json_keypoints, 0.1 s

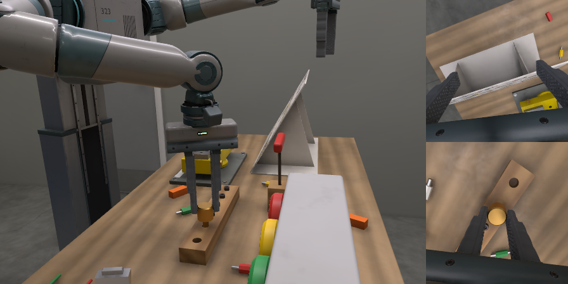R 592 -338 75, 0 0 -100, -82 -58 0, 31. L 707 217 338, 0 0 -100, 0 -100 0, 128. Base. Camera 915 -899 387, -45 85 -27, 89 46 -4
{"right": {"points": [592.5, -337.8, 194.7, 613.2, -323.0, 74.7, 571.4, -352.7, 74.8]}, "left": {"points": [707.2, 216.8, 458.4, 706.9, 143.0, 338.3, 706.8, 291.0, 338.5]}, "base": [0.0, 0.0, 0.000]}

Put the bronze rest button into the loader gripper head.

{"right": {"points": [585.5, -323.8, 236.8, 601.8, -311.2, 116.8, 568.8, -336.3, 116.9]}, "left": {"points": [706.6, 217.1, 458.7, 706.5, 143.3, 338.6, 706.4, 291.3, 338.8]}, "base": [0.1, 0.0, 0.000]}
